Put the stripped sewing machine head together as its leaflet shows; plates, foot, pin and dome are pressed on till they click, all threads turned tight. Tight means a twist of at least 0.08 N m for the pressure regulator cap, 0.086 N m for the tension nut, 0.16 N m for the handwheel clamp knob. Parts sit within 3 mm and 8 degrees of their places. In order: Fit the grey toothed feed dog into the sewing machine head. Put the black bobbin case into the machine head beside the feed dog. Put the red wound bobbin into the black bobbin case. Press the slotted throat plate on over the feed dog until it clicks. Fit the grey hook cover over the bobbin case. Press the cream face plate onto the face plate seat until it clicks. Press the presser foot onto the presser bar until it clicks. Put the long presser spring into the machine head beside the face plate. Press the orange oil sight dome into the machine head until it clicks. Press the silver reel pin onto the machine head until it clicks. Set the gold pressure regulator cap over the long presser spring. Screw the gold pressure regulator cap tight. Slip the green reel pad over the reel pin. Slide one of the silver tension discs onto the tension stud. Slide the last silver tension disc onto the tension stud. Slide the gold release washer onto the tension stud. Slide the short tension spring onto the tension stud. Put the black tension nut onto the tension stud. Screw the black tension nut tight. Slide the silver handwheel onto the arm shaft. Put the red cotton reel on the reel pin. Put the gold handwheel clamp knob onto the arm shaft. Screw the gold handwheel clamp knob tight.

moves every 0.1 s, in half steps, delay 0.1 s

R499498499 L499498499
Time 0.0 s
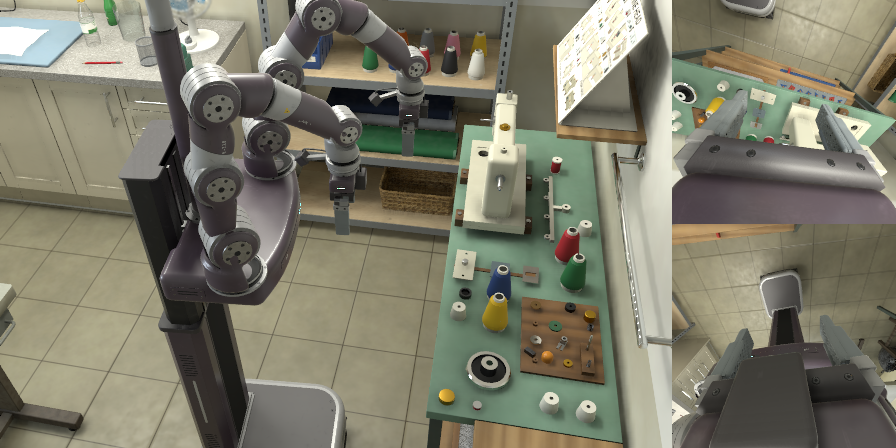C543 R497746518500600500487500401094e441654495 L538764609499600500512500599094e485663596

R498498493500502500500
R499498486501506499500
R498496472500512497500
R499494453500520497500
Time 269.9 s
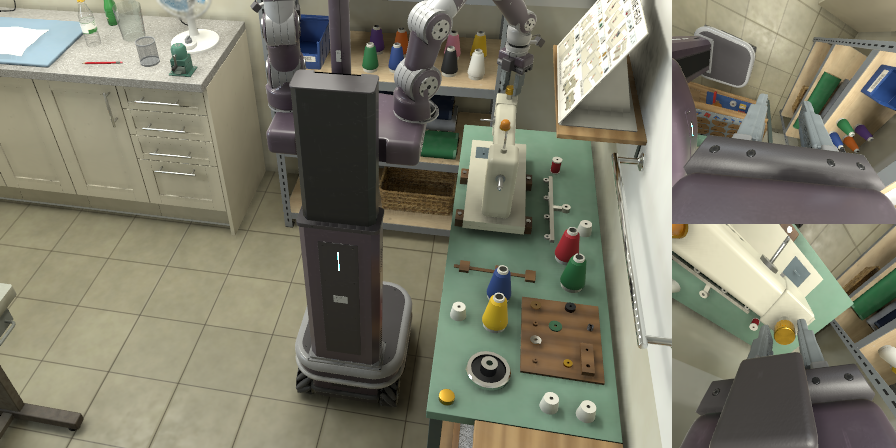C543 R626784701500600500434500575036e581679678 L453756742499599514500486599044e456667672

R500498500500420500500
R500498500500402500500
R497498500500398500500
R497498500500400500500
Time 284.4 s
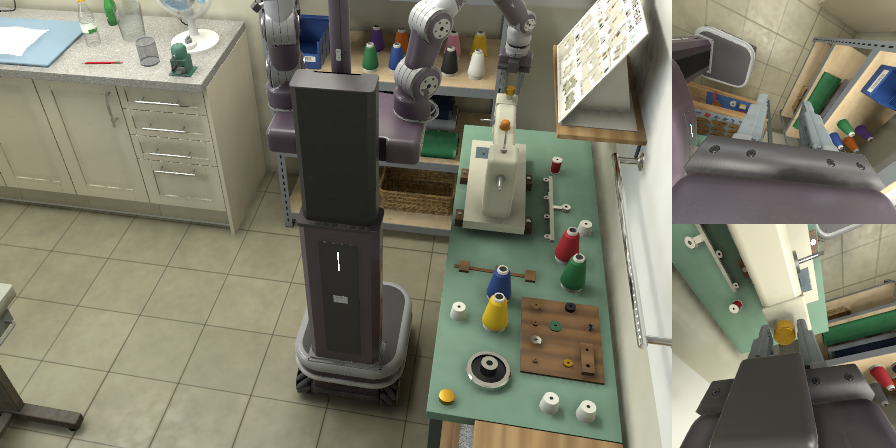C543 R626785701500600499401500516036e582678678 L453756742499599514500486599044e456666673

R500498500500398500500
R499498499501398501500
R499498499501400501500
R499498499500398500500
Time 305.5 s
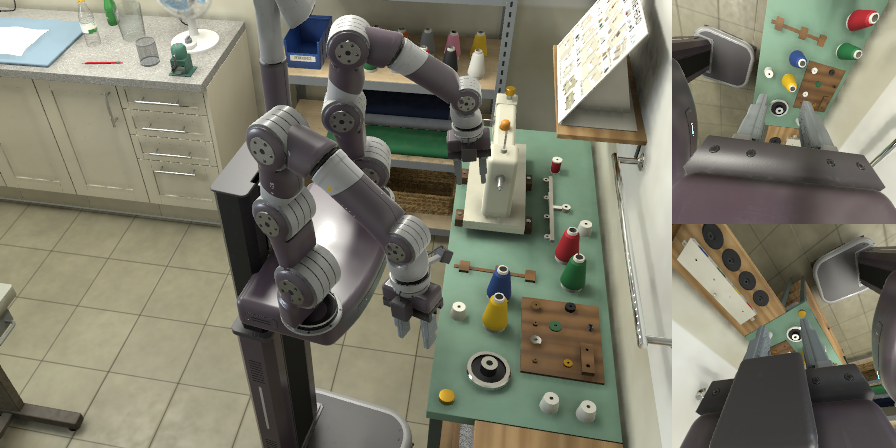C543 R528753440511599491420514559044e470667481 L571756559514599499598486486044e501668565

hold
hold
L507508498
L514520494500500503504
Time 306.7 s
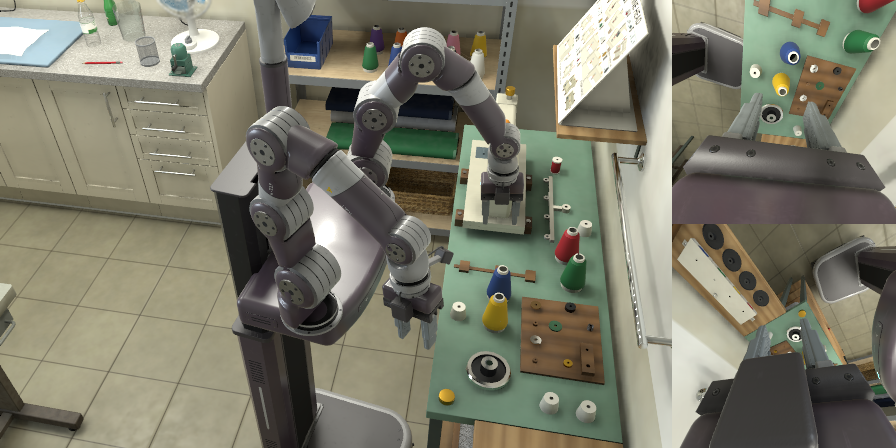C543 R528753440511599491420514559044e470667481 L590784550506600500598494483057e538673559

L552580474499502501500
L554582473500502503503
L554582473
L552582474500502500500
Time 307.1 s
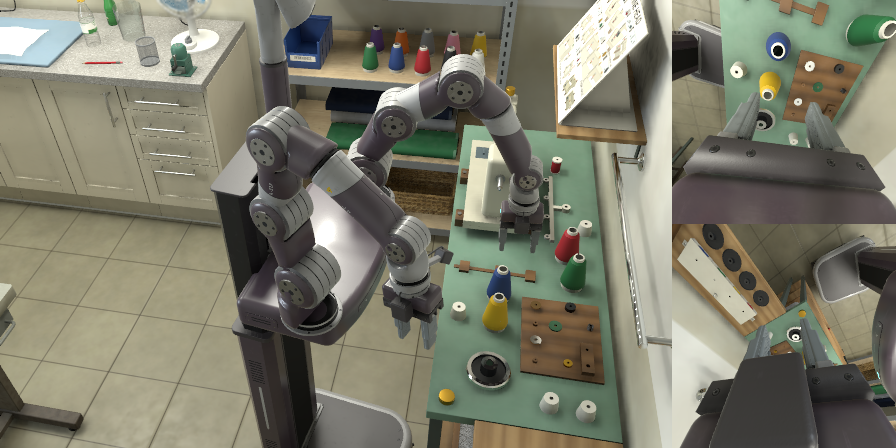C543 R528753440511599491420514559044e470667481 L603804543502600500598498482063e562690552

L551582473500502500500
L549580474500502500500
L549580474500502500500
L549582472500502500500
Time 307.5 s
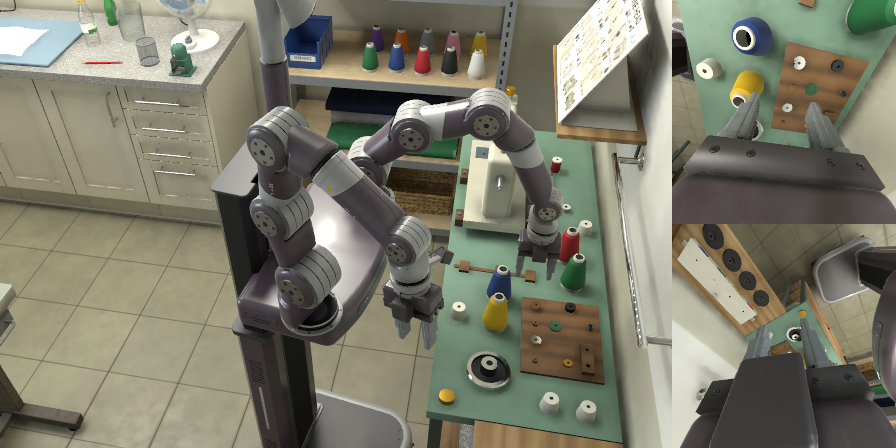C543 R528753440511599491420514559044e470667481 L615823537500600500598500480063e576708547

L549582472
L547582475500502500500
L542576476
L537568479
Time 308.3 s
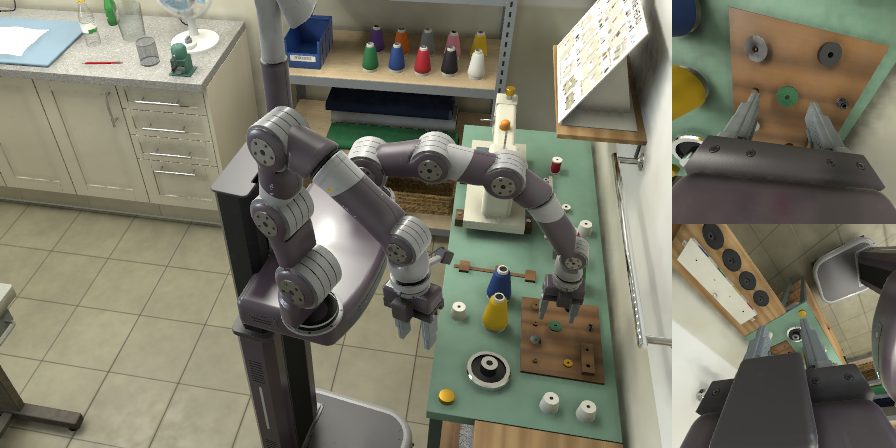C543 R528753440511599491420514559044e470667481 L629850529499600501598501479063e585740542

hold
hold
hold
L499498501
L499500501500500500488
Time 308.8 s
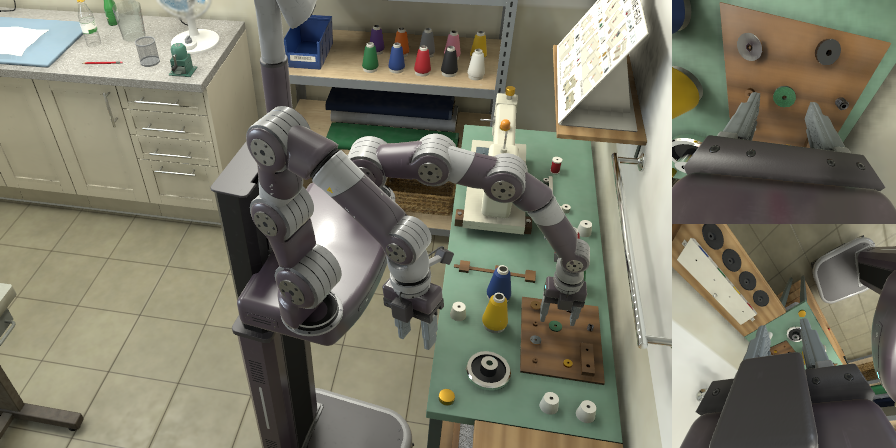C543 R528753440511599491420514559044e470667481 L630851529499600500598501478063e585741542

L499508501
L499518501500498500497
L500526503
L500526503
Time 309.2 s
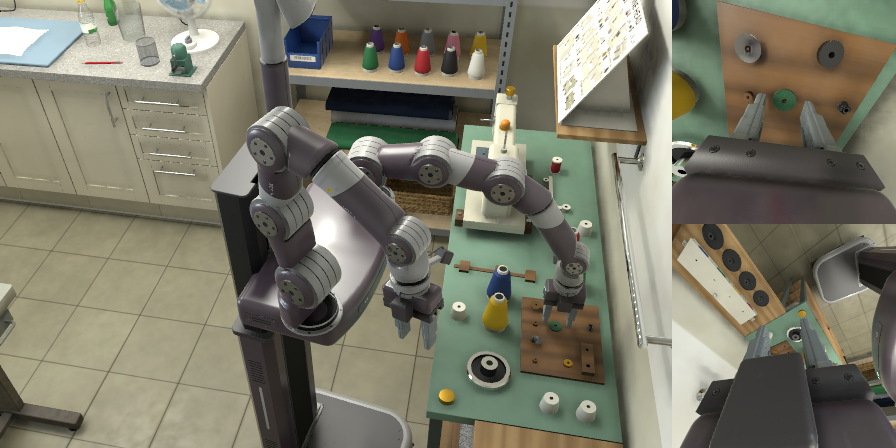C543 R528753440511599491420514559044e470667481 L630854529499600501598501479049e585743542

L499520501
L499512499
hold
hold
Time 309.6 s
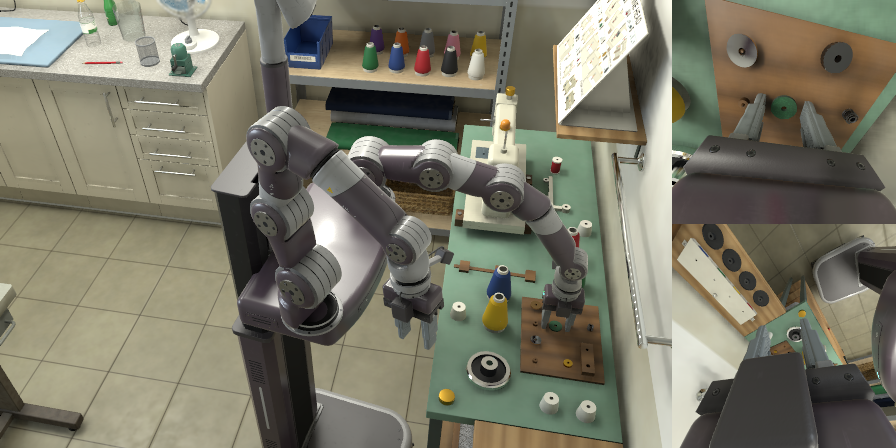C543 R528753440511599491420514559044e470667481 L630858529499600500598501479049e585748542

L499500501
hold
L499498501501500499480
hold
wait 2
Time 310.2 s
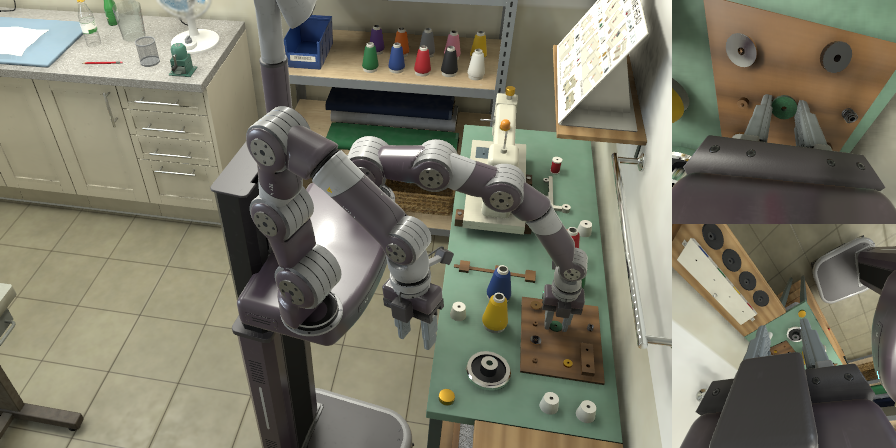C543 R528753440511599491420514559044e470667481 L630858529500600501598501479033e585748542

hold
L497490500500500500495
L497482500
L499476501
L499476501
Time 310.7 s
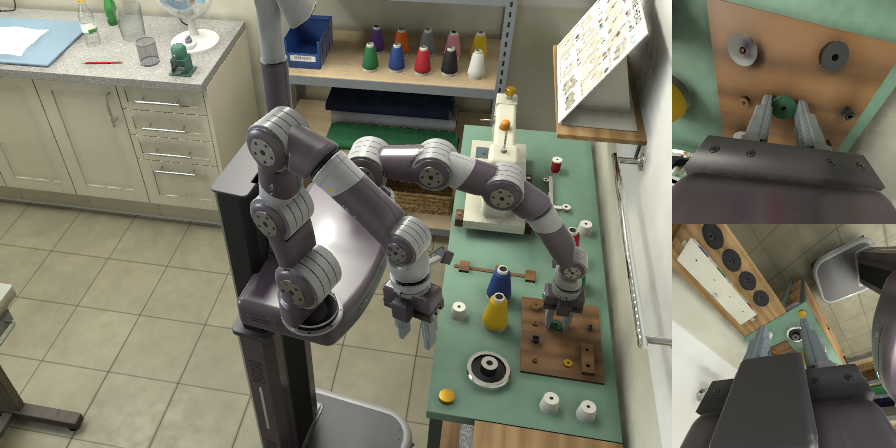C543 R528753440511599491420514559044e470667481 L630856529500600501598500479033e585745542

L499478501
L497486500
hold
hold
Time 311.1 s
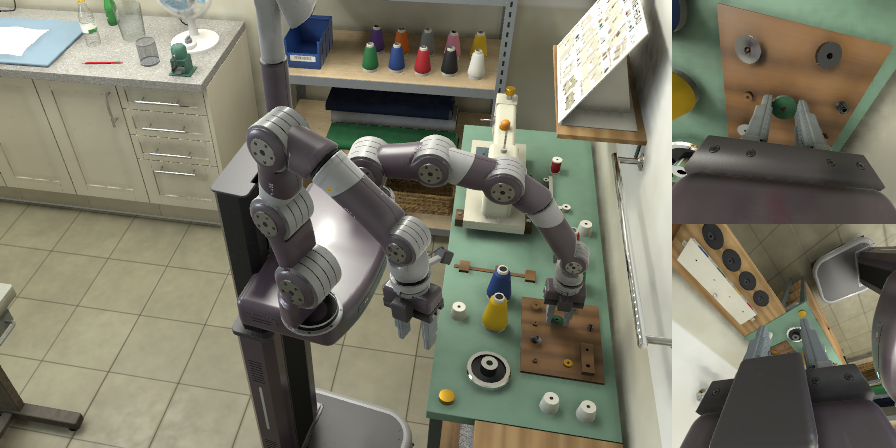C543 R528753440511599491420514559044e470667481 L630852529500600501598501479033e585742542

hold
L499484501
L499468501
L497446500
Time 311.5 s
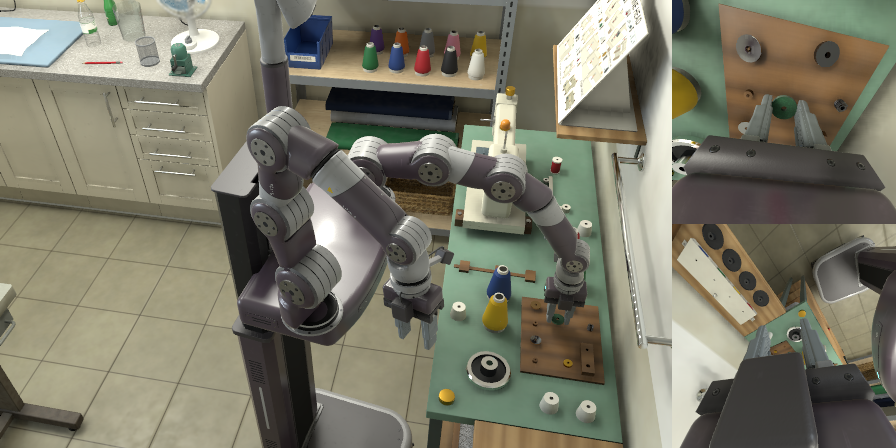C543 R528753440511599491420514559044e470667481 L630850529500600501598500479033e585741542

L497432500
L497436500
L499452501
L499468501
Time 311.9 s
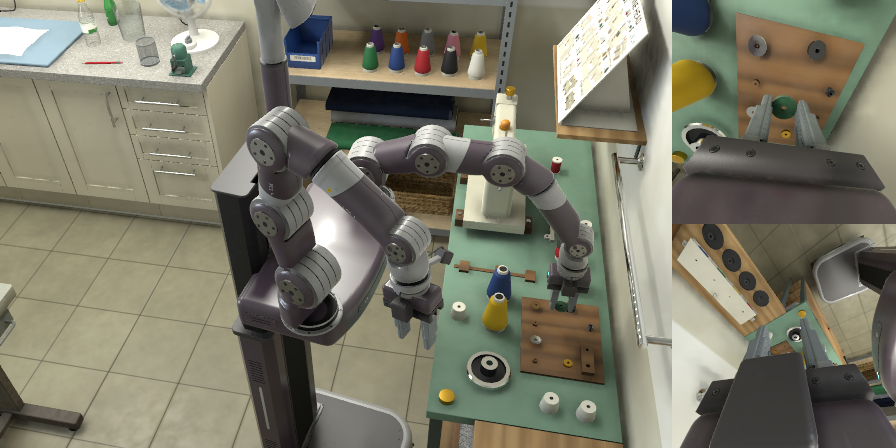C543 R528753440511599491420514559044e470667481 L630836529500600501598500479033e583728542

L499480501
hold
hold
hold
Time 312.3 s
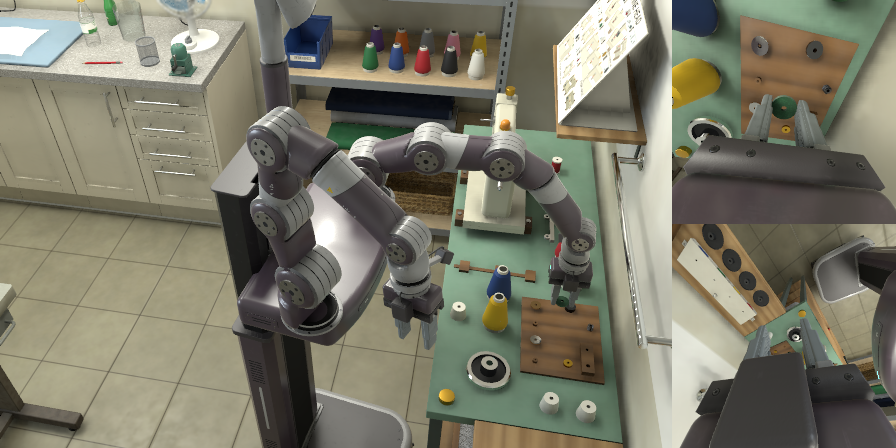C543 R528753440511599491420514559044e470667481 L630834529500600501598501479033e583726542

R497494500 L497494500
R497484500e501482499 L497482500e501482499
R497468500e503464497 L500466500e504466498
R499456501e503452497 L500454500e503456500
R499446501e500450500 L497446500e500450500
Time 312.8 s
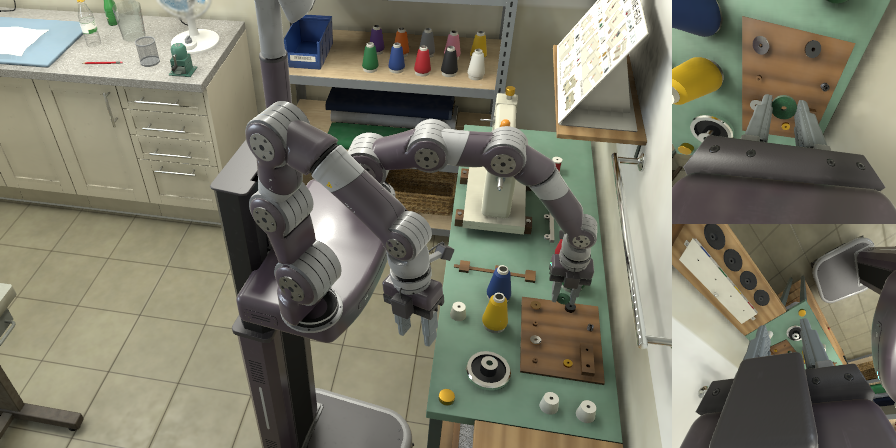C543 R528748439511599491420514559044e470660481 L630829529500600501598501479033e583720542

R496440502e497452503 L497440500e497444500
R497444500e499454501 L499444501e497448500
R497452500e501456499 L499450501e500454500
R499456501e501456499 L499456501e500458500
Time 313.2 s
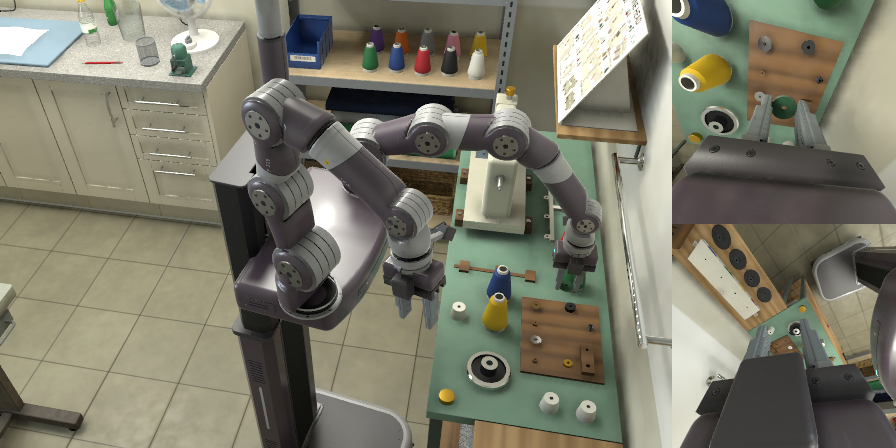C543 R528737440511599491420514559044e469653481 L630818529500600501598501479033e583711542

R499462501e503456497 L497462500e501462499
R497474500e507460495 L497474500e501472499
L497488500
hold
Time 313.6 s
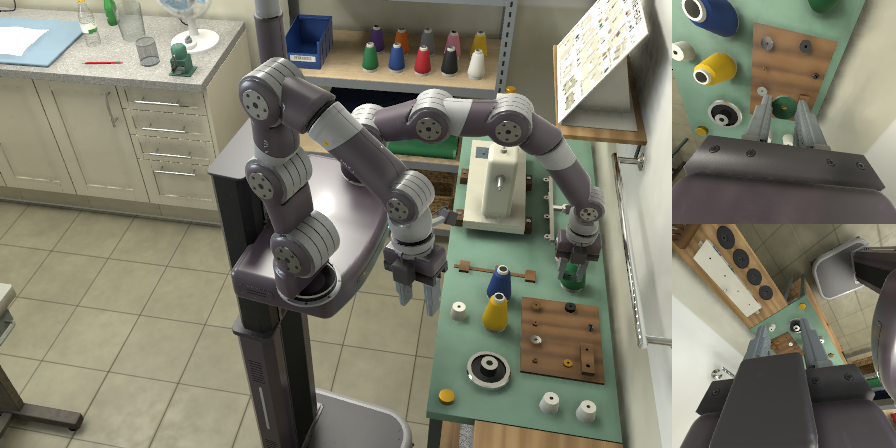C543 R528729440511599491420514559044e470642480 L630810529500600501598501479033e583702542

hold
hold
hold
L497492513
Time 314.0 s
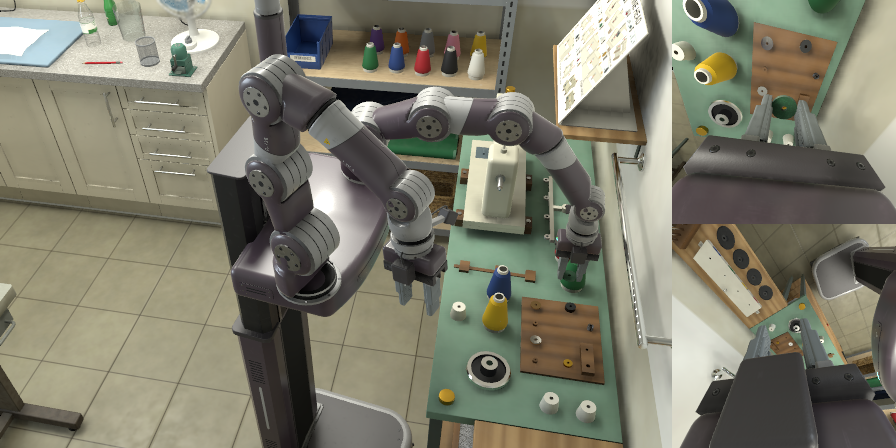C543 R528729440511599491420514559044e470643481 L630810529500600501598501479033e583702542

L492484527
L483474552
L477464574
L473456588500500503500
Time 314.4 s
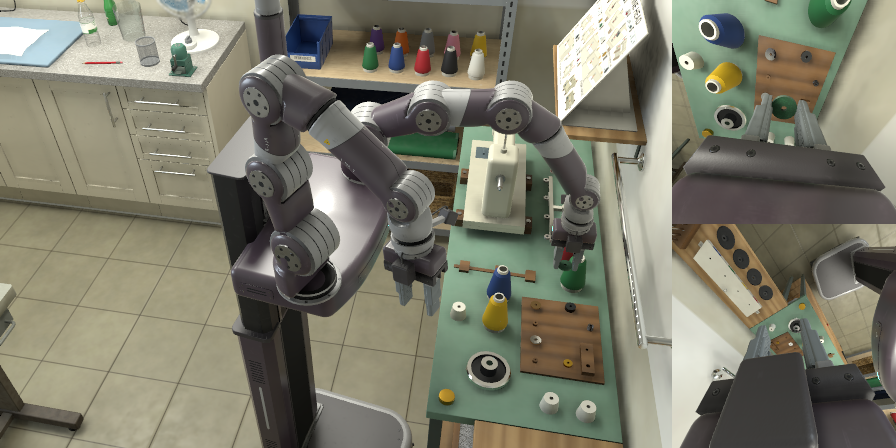C543 R528730439511599491420514559044e470643481 L627805540500600501598500479033e582695549

L470452594
L470452597
L469452598500500503500
L468452597
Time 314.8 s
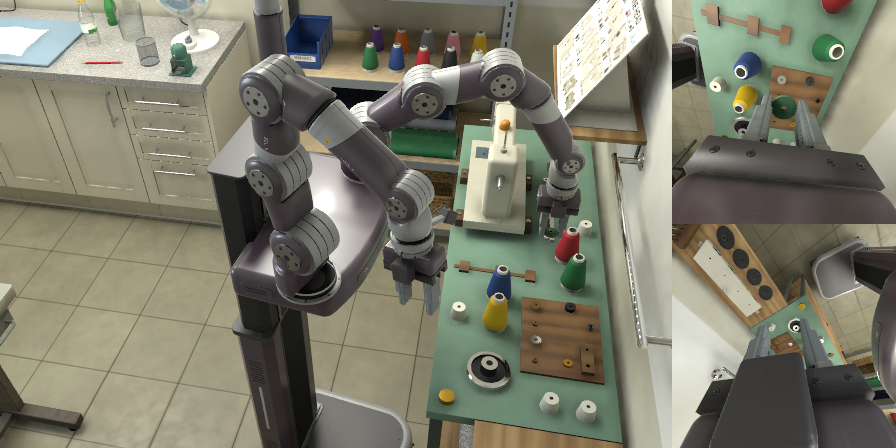C543 R528729440511599491420514559044e470643481 L621795560499600500598501479033e578683562

L469452598
R497498500 L468452597
L469452595
L472452595
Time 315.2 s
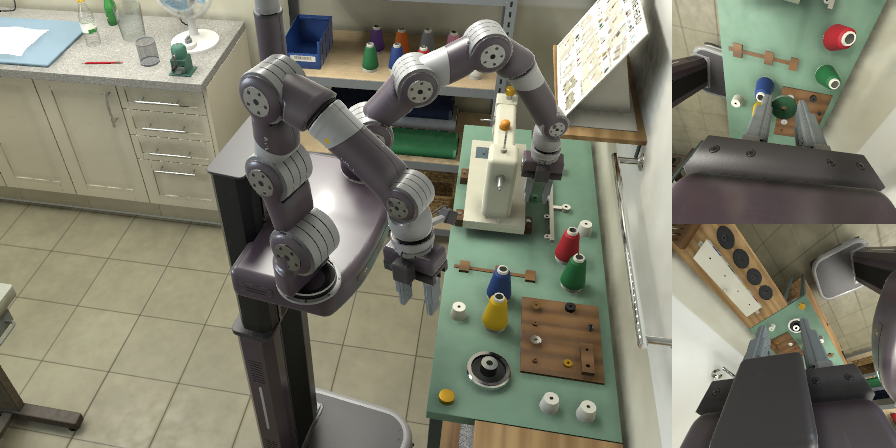C543 R528729440511599491420514559044e470643480 L615785581498600499598501479033e571674574

L473452599
L476452602
L481452600
L485452599501500499500
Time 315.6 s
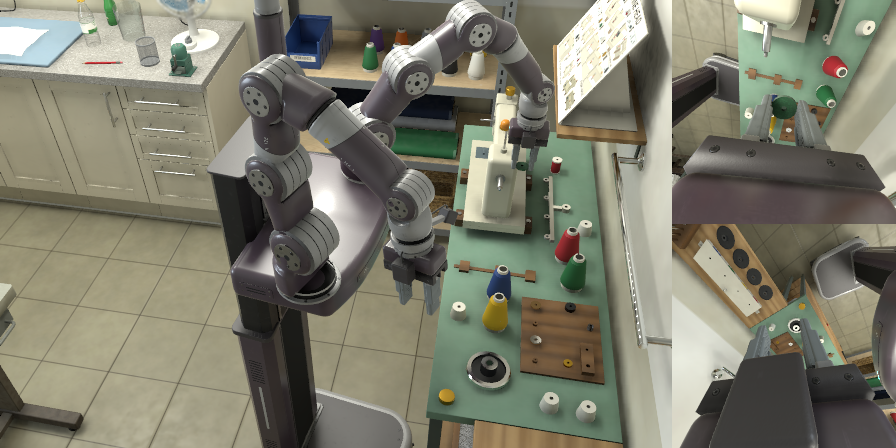C543 R528729440511599491420514559044e470643480 L610775603498600499598502479033e564669585

L486452600
L487456596
L490460587
L493468566501500499500
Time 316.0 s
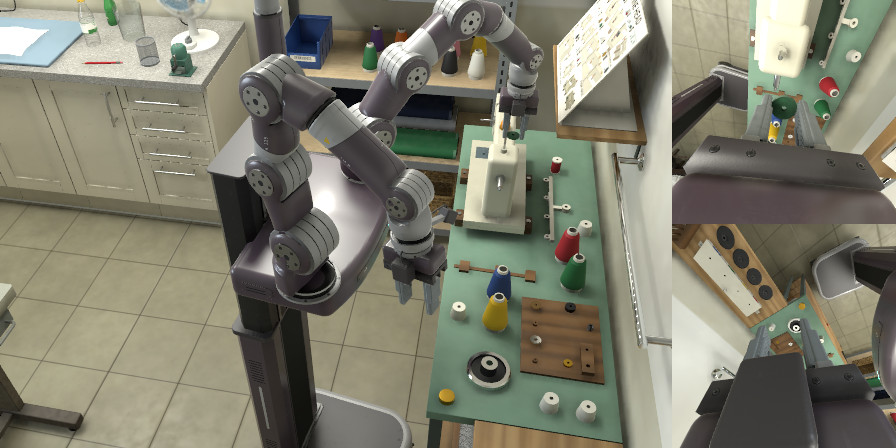C543 R528729440511599491420514559044e470643480 L608767621499600499598501479033e560668592

L493476544
L495484527
L497490516
L498494506
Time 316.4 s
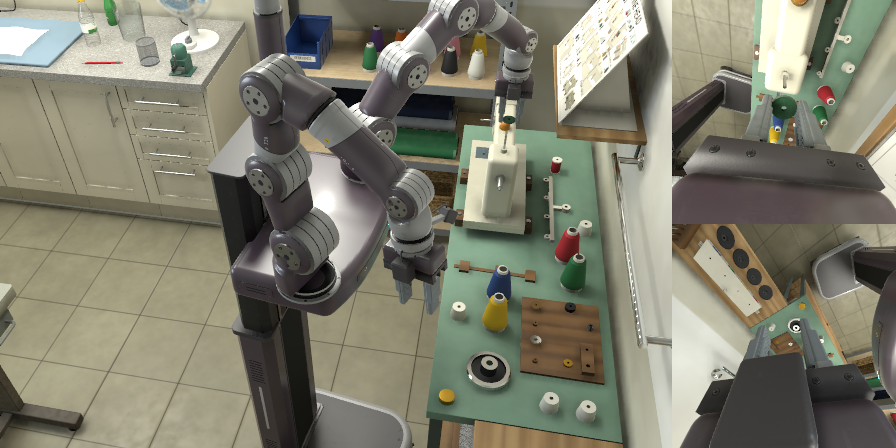C543 R528729440511599491420514559044e470643480 L607763631500600500598500479033e558668597

hold
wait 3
L498498496
L498496493
hold
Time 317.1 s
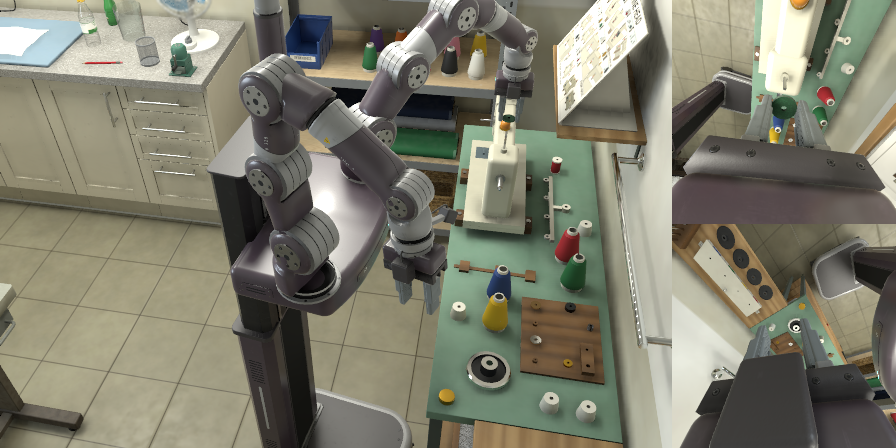C543 R528729440511599491420514559044e470643480 L607763631499600500598500479033e558668597

hold
hold
L499508501
L499520504
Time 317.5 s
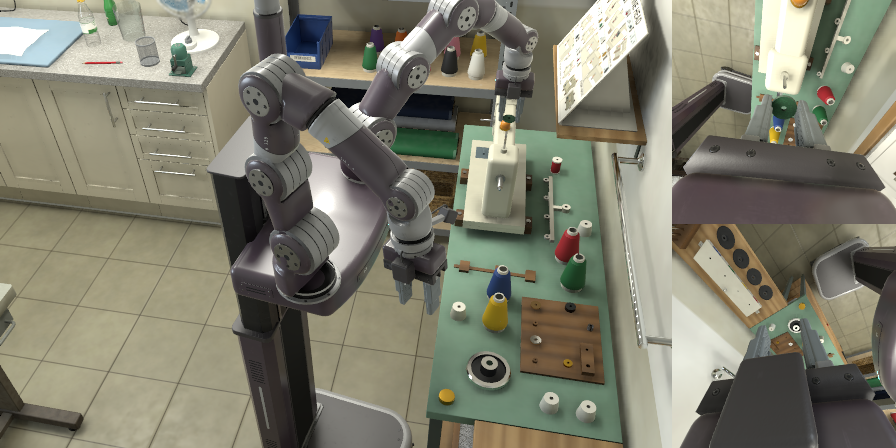C543 R528729440511599491420514559044e470643480 L607763631499600500598501479033e559668597

L499534507
L501542508503500500500
L499536507
L499524501
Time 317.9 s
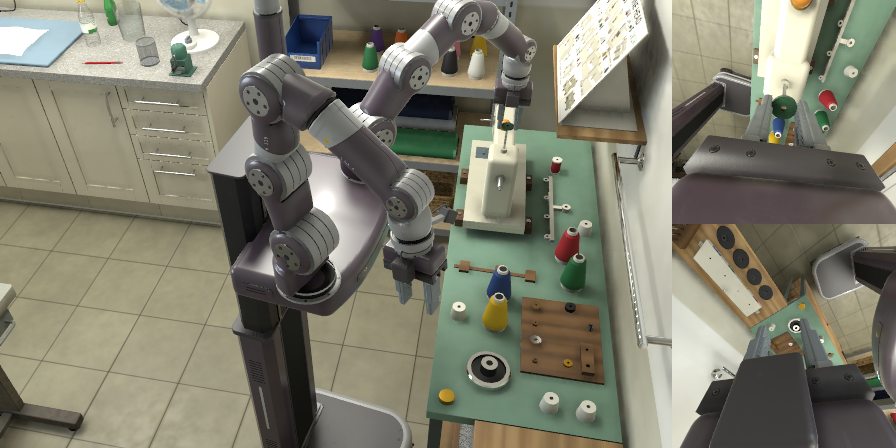C543 R528729440511599491420514559044e470643480 L607772632499600500598501479033e561673600

L497514500
L499508499
L497504497
hold
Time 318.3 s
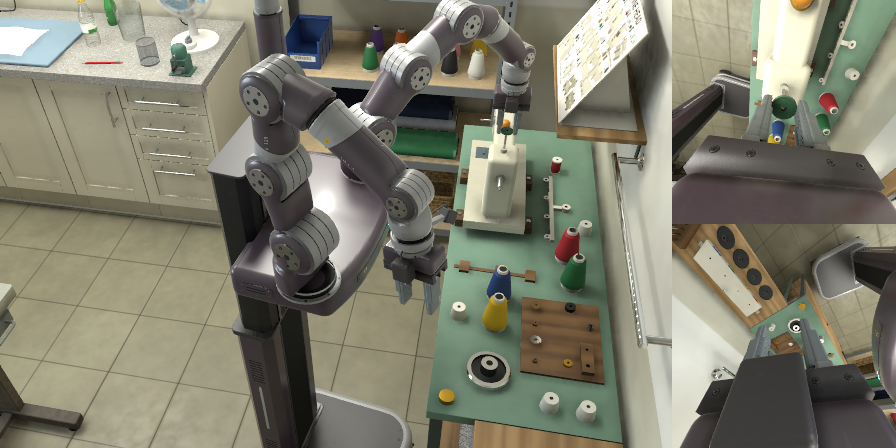C543 R528729440511599491420514559044e470643480 L607774633499600501598501479033e562674600

hold
hold
L499506499
L499516499
L499524499
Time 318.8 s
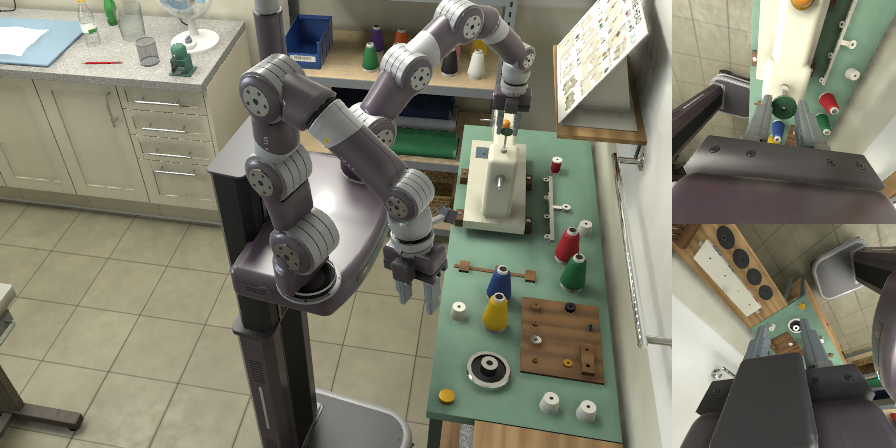C543 R528729440511599491420514559044e470643480 L607776632499600501598501479033e563676601

L499530499
L497532500
L499530499
L497526497
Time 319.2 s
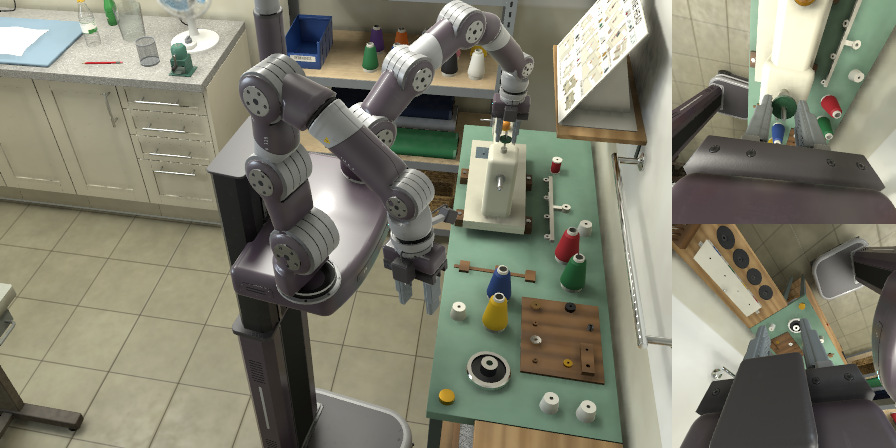C543 R528729440511599491420514559044e470643480 L607782633499600501598501479033e564679602

L497522497
L499514499
L499508499
L499504499
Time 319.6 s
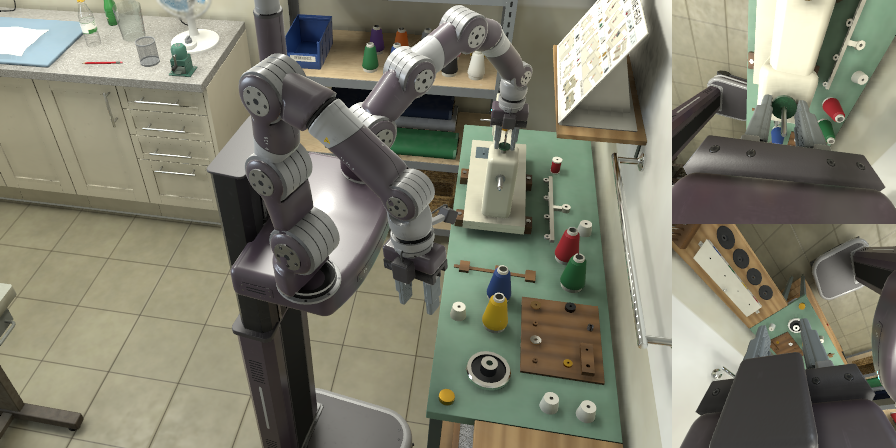C543 R528729440511599491420514559044e470643480 L607787633499600501598501479033e566682603

hold
hold
L497496497500500500510
L497496497500500500507
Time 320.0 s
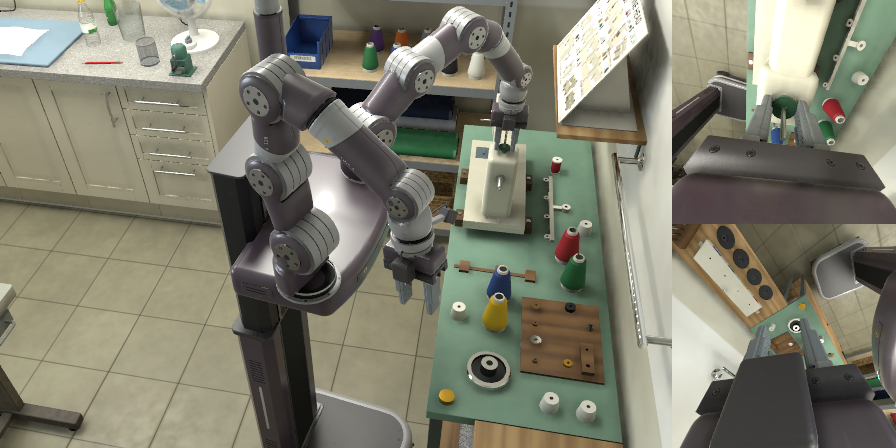C543 R528729440511599491420514559044e470643480 L607788633499600501598501479033e566682603

hold
hold
L499496499
L499486499
L499470499500500500503
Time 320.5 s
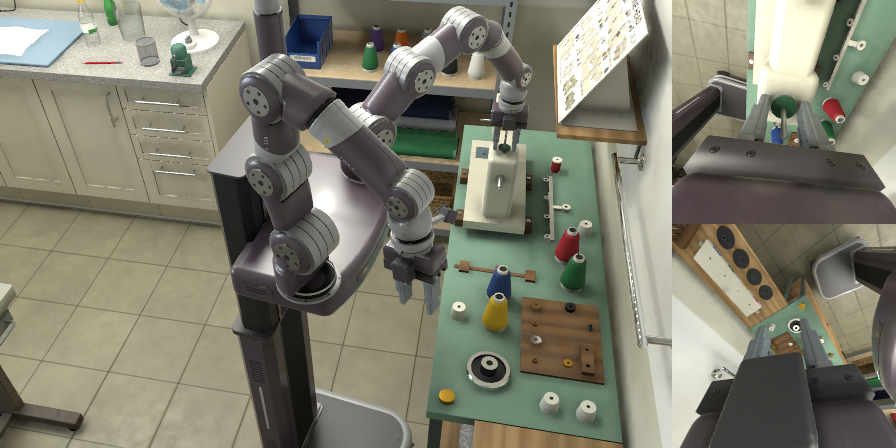C543 R528729440511599491420514559044e470643480 L607788633499600500598501479040e566682603

L497448497
L495436493
L493456472499506501500
L491490447499514501504
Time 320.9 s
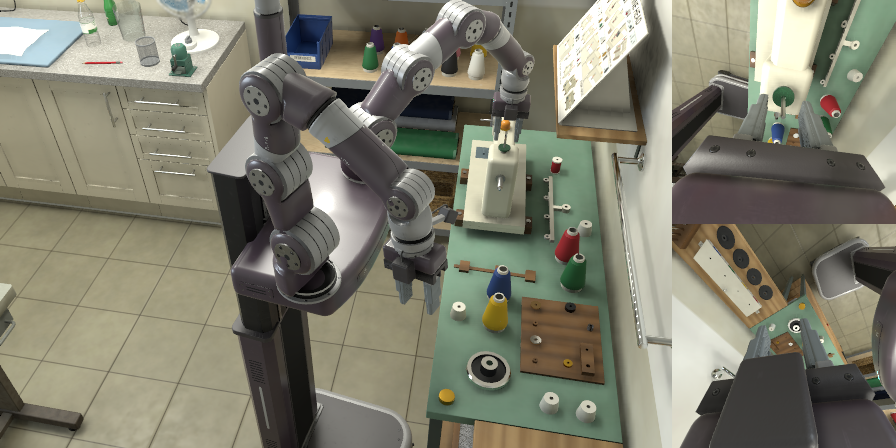C543 R528729440511599491420514559044e470643480 L607778632499600501598501479043e563676601

L493522427499518504500
L495546415499520504500
L499556411497522503500
L502554411499522501504
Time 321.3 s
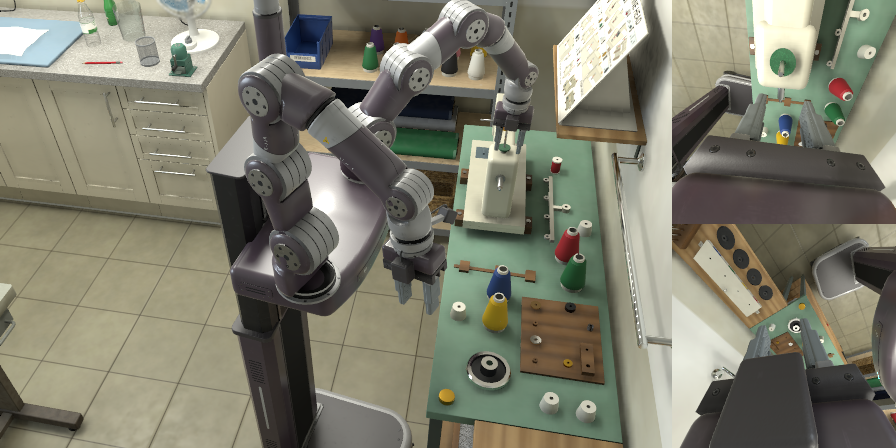C543 R528729440511599491420514559044e470643481 L606782618497600500594503466047e565674594

L503554409499522501500
L504556408497524500500
L507556410499524499500
L506554412499522499504
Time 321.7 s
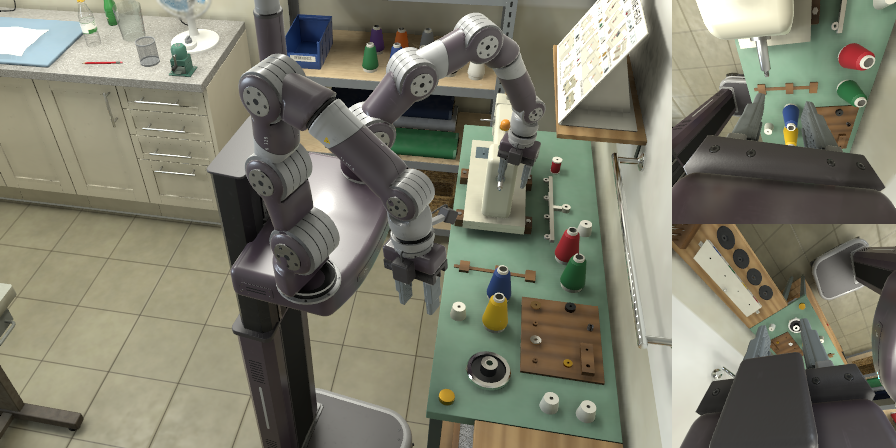C543 R528729440511599491420514559044e470643481 L607795598495600500587504450051e572680585

L507554410499522499500
L509554412499522499500
L510556410499522499500
L509556412499522499503
